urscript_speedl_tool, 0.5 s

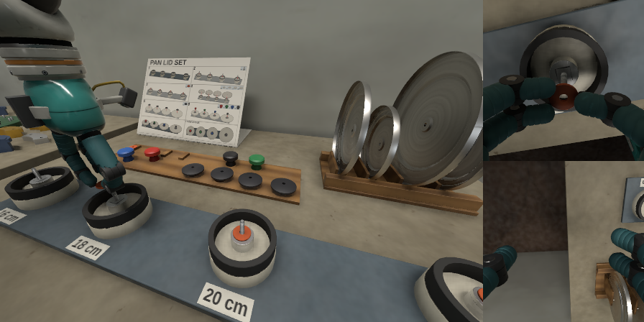R 463 -104 -32, -1 100 0, -95 -1 30, 80, tips 0 -49 145, 12 48 147, -12 48 147. L -206 159 214, 0 100 1, 84 0 -55, 14, tips 0 17 130, 12 -14 131, -12 -14 131. Base. Head 18 29. Camera 235, 0 48 88, 100 0 0

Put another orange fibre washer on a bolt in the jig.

speedl(in_tool([0.000, 0.000, 0.000, 0.00, 0.00, 0.00]), a=5) # right
rq_move(93) # right
set_thumb([0.000, 0.000, 0.000]) # right
set_index([0.000, 0.000, 0.000]) # right
set_middle([0.000, 0.000, 0.000]) # right
speedl(in_tool([0.009, -0.001, 0.022, 0.00, 0.00, 0.00]), a=5) # left
rq_move(255) # left
set_thumb([0.000, 0.000, 0.000]) # left
set_index([0.000, 0.000, 0.000]) # left
set_middle([0.000, 0.000, 0.000]) # left
set_base([0.000, 0.000, 0.000])
set_head([0.00, 0.00])
